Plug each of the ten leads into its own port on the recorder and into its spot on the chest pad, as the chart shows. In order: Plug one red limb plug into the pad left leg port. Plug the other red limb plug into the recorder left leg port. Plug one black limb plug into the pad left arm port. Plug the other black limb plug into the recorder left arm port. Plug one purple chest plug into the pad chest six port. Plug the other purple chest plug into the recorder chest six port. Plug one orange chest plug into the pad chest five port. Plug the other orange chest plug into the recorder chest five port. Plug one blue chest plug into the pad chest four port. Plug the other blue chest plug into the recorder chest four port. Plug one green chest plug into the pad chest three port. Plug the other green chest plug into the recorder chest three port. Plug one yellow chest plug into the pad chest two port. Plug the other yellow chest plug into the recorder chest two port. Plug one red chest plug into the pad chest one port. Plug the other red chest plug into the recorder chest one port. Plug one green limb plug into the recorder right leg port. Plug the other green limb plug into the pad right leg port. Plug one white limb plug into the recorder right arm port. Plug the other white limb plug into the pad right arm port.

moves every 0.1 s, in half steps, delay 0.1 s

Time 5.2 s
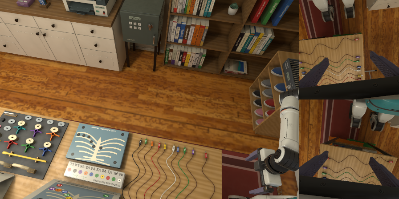C557 R616721296500600500485500401128e653666361 L580710236500600500485500401128e609656169

hold
R494498500
R482496499
R464494495
R444490492
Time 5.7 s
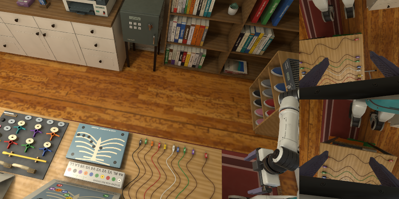C557 R613720296500600500485500401128e652665360 L580710236500600500485500401128e609656169

R425486488
R411484485e455488457
R413484485e457488453
R421486488e461492457
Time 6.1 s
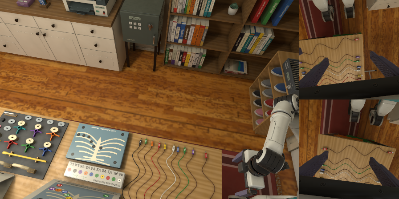C557 R596717293501600499485500401128e643664353 L580710236500600500485500401128e609656169

R440490494
R460492495
R478496496
hold
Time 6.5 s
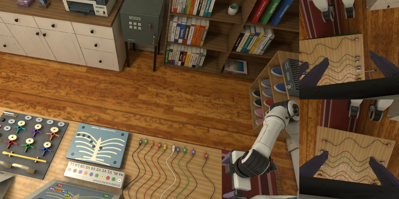C557 R585715292501600500485500401128e636663345 L580710236500600500485500401128e609655169

hold
hold
R500494500 L500494500
R500480500e502480500 L500480500e500482500
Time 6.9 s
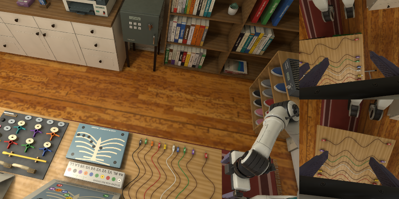C557 R584715292500600500485500401128e636663344 L580709236500600500486500401128e609655169

R500462500e500462500 L500464500e500464500
R500452500e500454498 L500452500e500454500
R500452500e500456498 L500452500e502456502
R500456500e500458498 L500456500e502458502
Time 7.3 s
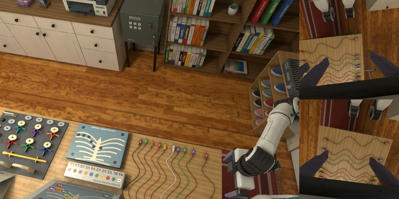C557 R584708292500600500485500401128e636656344 L580702236500600500485500401128e609649169

R500468500e500462502 L500468500e498462498
R500486500e500476504 L500484500e496476498
L500498500
hold
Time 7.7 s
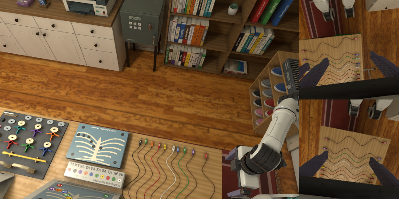C557 R584701292500600500485500401128e636648344 L580695236500600500485500401128e609641169

hold
hold
R500498500
B500500497
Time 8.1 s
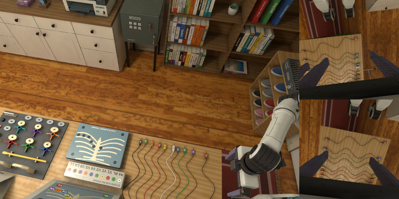C557 R584701292500600500485500401128e636649344 L580695236500600500486500401128e609641169

B500500491
B501500483
B501500476
R500500502 L500500502 B501500469
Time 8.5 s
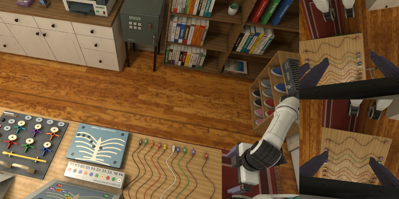C557 R586701295500600500482500402128e639648346 L580695240500600500482500402128e607641171

B501500463
B502500457
B502500450
B502500444
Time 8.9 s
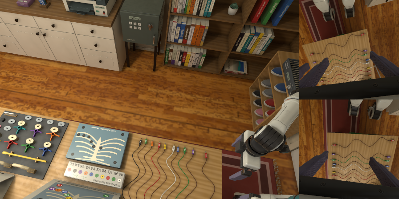C557 R593701308500600500470500405128e650649351 L580695254500600500470500405128e599641181

R502500502 L500500502 B502500440
B502500435
B502500431
B503500427
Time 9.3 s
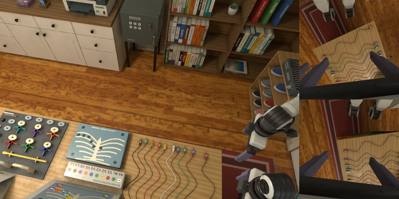C557 R606701326500600500452500412128e670649357 L583695275500600500453500412128e589641199

B503499424
B503499421
B503500419
B503500417
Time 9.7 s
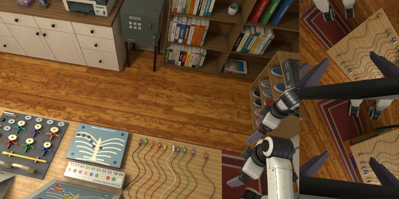C557 R628701343500600500433499426128e697649359 L593695300500600500433500426128e581641223

L500500500 B503500417
R502500500 B503500417
B503500418
B503500419
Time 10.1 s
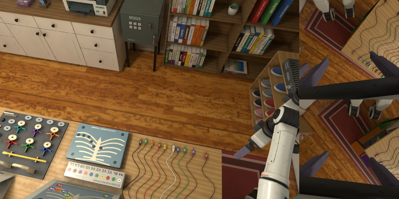C557 R655701356500600500416499445128e725649354 L610695323500600500417500445128e579641252

B503500421
B503500423
B503499426
B502499429
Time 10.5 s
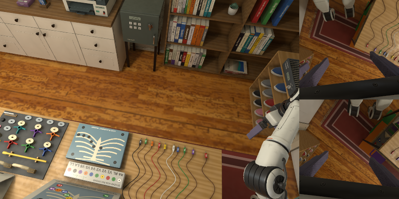C557 R682701362499600500406499467128e750649342 L631695340500600500406500466128e584641279

B502500433
B502500438
R498500500 B502500444
B502500449
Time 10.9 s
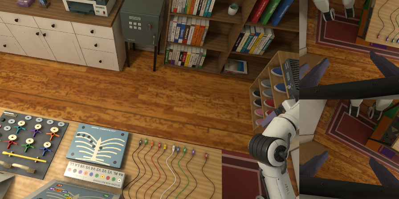C557 R705701361499600500401499486128e769649328 L651695350500600500401500486128e593641300

R498500500 B502500454
L498500498 B501500461
B501500468
B501500474
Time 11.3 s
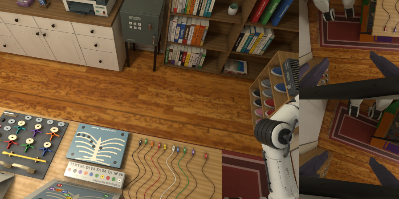C557 R720701358499600500400499499128e780649316 L665695354500600500400500499128e602641313

B501500481
L498500502 B500500489
R498500502
hold
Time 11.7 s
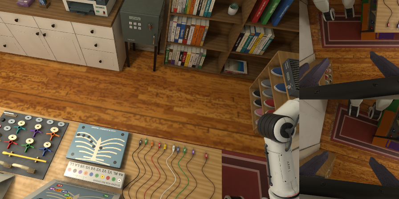C557 R726701356499600500400499504128e784649310 L670695355500600500400500504128e606641319

R498500500
L500500500
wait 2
B502500500
B509500499
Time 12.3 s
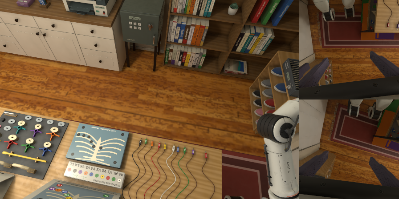C557 R725701356500600500400500504128e783649311 L670695355500600500400500504128e606641318

B519500498
B529500497
B538500496
B546500495
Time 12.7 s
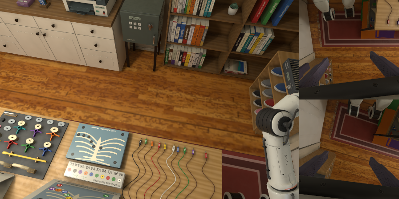C557 R726701363500600500400500505128e784649317 L671695362500600500400500504128e606641326

B553500495
B559500495
B563499494
B565499493
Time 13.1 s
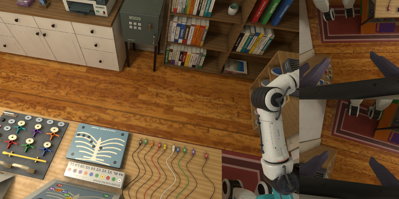C557 R729701386500600500400500506128e786649339 L674695385500600500400500506128e609641350

B567499493
B567500493
B566500493
B563500494
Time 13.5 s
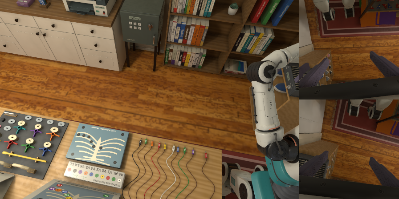C557 R734701414500600500400500508128e790649366 L678695415500600500400500508128e612641381

B558500494
B552500495
B546499495
B538499496
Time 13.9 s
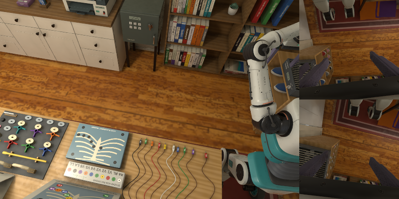C557 R738701439500600500401500510128e793649390 L683695441500600500400500510128e616641408

B529500497
B520500498
B510500499
B504500502
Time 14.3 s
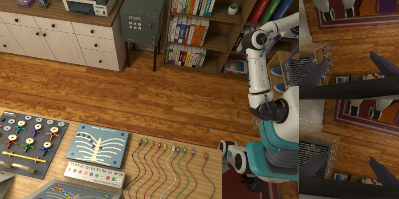C557 R741701452500600500401500511128e795649402 L685695455500600500401500511128e619641423

B505500508
B511500516
B518501524
B524501532
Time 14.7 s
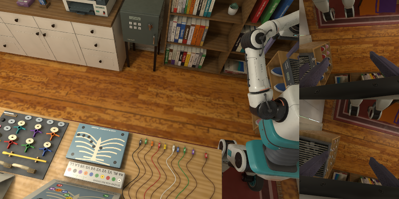C557 R738701456500600500400500509128e794649408 L683695457500600500400500509128e617641424

R498502502 L498502502 B529501539
B534501546
R498500502 B538502552
L498500502 B542502558
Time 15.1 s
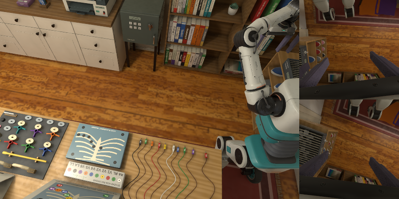C557 R726701473500600500400500497128e787649431 L671695467500600500400500497128e609641426

B546503563
B550503568
B553503573
B555504576
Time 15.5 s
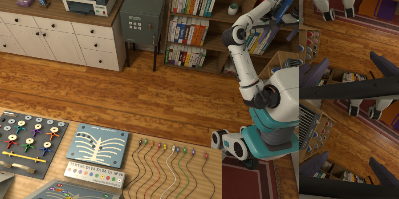C557 R701701497500600500402500478128e769648467 L648695481500600500402500478128e595641429

R498500500 B557504579
L498500498 B559504581
B560505582
B560505582
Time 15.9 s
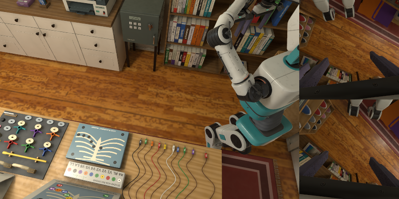C557 R664701519500600500410500455128e737648507 L617695491500600500411500455128e578641428

B559505582
B558504581
B557504579
B555504576
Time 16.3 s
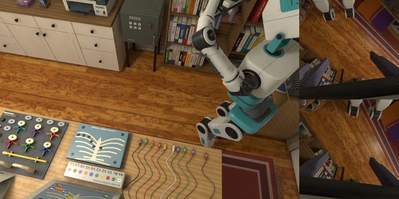C557 R621701533500600500424500435128e695648539 L582695493500600500425500434128e560641423

B553504572
B550503568
B546502564
B542502559
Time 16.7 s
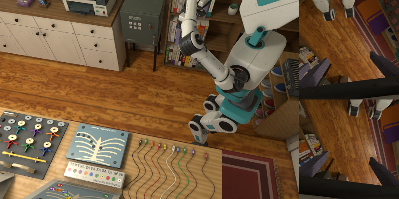C557 R581701535500600500441500419128e651648558 L552695488500600500441500419128e546641415

B538502553
B534502546
R502500500 B529501539
B523500532
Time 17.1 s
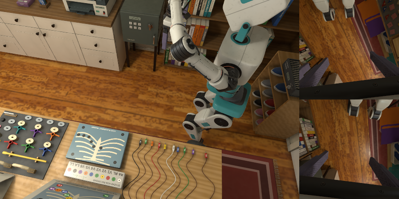C557 R552701531500600500455500411128e617648565 L530695480500600500455500411128e537641406

L502500502 B517500525
B512500517
R502500502 B507500509
R502500502 B506500502
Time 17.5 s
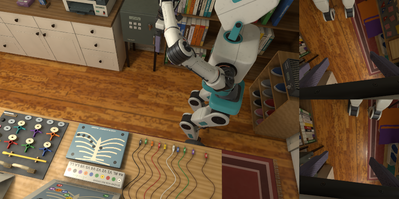C557 R538701528500600500462500407128e601649567 L521695475500600500462500407128e534641402

B515500500
L500500502 B530500502
B544500504
B553500504
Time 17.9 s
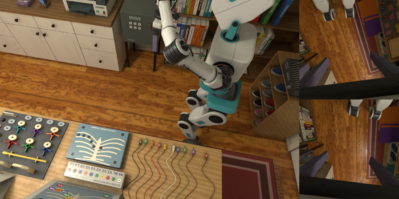C557 R534701529499600500463500407128e594649570 L517695476499600500463500407128e528641405

B555500503
B550500503
B540501503
B526501502
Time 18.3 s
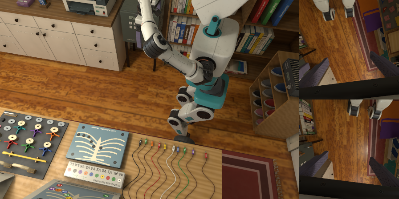C557 R509701538500600500464500407128e571649578 L493696485500600500464500407128e507641412

B510500501
hold
hold
hold
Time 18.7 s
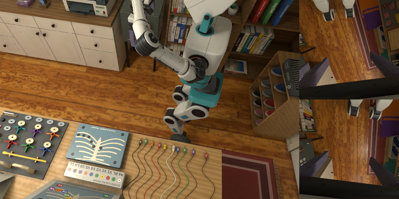C557 R502701540500600500464500407128e564649580 L486695487500600500464500407128e500641414

hold
hold
hold
hold
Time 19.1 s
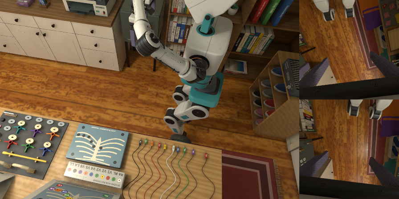C557 R503701539500600500464500407128e565649580 L487695487500600500464500407128e501641414

B508500501
B522500503
B538500505
B549500506
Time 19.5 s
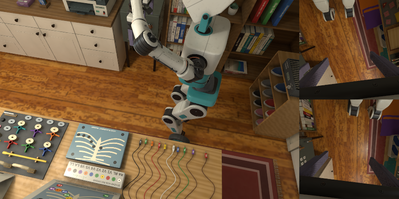C557 R497701541499600500465500406128e561649581 L482695488499600500465500406128e497641415

B556500507
B557501507
B552501506
B543500505
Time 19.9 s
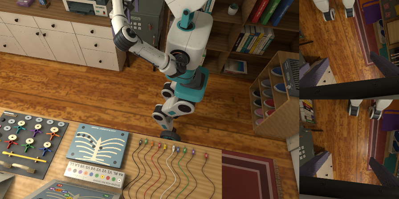C557 R472701548500600500467500406128e536649589 L458695494500600500467500406128e476641421

B531500504
B516500502
B505500503
B502500508
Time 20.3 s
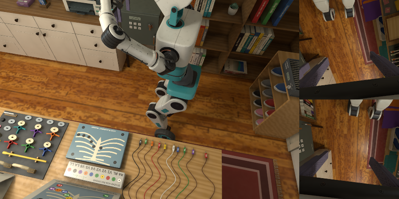C557 R460701551500600500468500405128e521649593 L446696497500600500468500405128e463641425

B505500515
B510500522
R496502500 B515500529
B519501536
